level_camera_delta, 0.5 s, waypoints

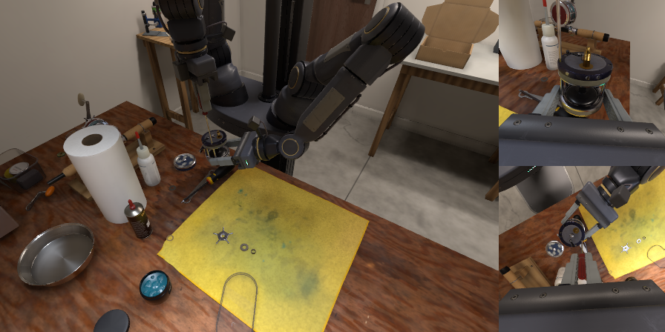R -109 349 583, 9 100 -3, 56 -8 -83, 11. L -89 522 606, -91 34 25, 27 0 96, 69. Base. Camera 594, 0 69 73, 100 0 0

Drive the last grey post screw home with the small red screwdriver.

R501502497513633496489 L500498500500500501490 B500500500
